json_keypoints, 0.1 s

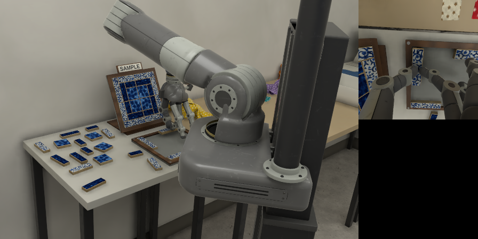R 302 -533 846, 0 0 -100, -77 64 0, 2, tips 0 -13 176, 30 106 170, 0 12 178, -30 106 170. Base. Camera 53 917 1482, 14 -91 -39, -98 -17 6
{"arm": {"points": [301.4, -533.2, 965.7, 310.2, -540.1, 845.7, 293.1, -526.1, 845.6], "thumb": [0.0, -13.4, 175.8], "index": [30.3, 106.2, 170.4], "middle": [0.0, 12.0, 178.0], "ring": [-30.3, 106.2, 170.4]}, "base": [0.0, 0.0, 0.000]}

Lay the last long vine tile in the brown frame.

{"arm": {"points": [301.7, -535.1, 958.5, 309.7, -541.6, 838.5, 294.2, -528.9, 838.5], "thumb": [0.0, -9.9, 174.3], "index": [30.3, 106.1, 170.5], "middle": [0.0, 7.2, 175.5], "ring": [-30.3, 106.1, 170.5]}}
